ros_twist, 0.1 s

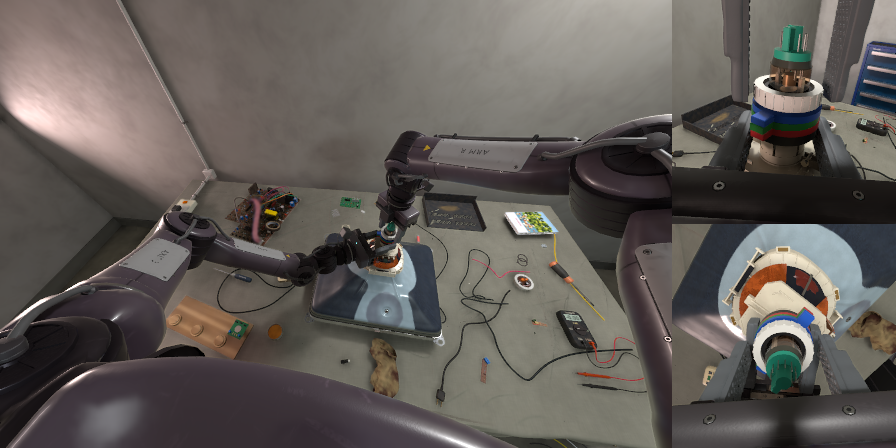R 570 -28 386, 0 0 -100, -67 -75 0, 58. L 570 -27 345, 60 -80 -3, -80 -60 0, 49. Base. Head 15 50. Camera 132 21 915, 62 17 -77, 26 -97 0

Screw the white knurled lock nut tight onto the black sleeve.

right_twist: {linear: {x: 0.002, y: 0.001, z: 0.005}, angular: {x: 0.01, y: -0.03, z: 2.02}}
right_gripper: {position: 0.058}
left_twist: {linear: {x: 0.000, y: 0.000, z: 0.000}, angular: {x: 0.00, y: 0.00, z: 0.00}}
left_gripper: {position: 0.041}
cmd_vel: {linear: {x: 0.000, y: 0.000}, angular: {z: 0.00}}
head: {pan: 0.00, tilt: 0.00}
